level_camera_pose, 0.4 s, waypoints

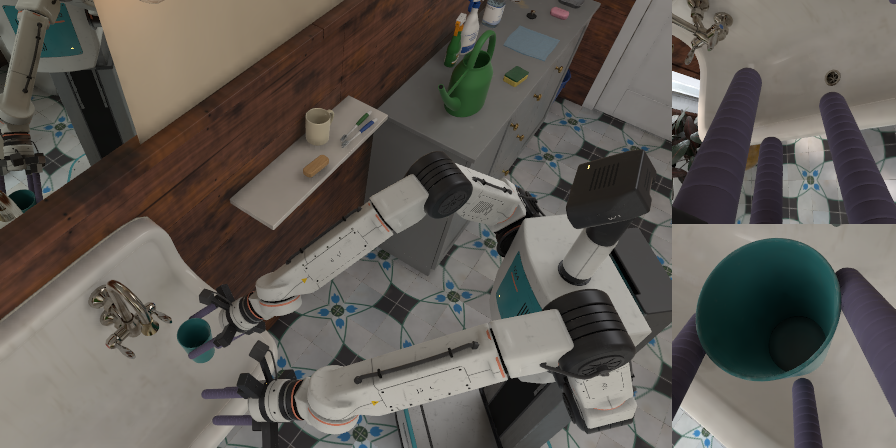R -249 1136 545, -73 68 -12, -47 -37 80, 83. L -166 972 345, -83 53 16, 43 45 78, 46. Camera 2243, 4 79 61, 100 -5 0
R438784386427568488453463580083 L459743336417553516543545578046

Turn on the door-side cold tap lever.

R432796381425566488454462580074 L456746345414548516541547578046
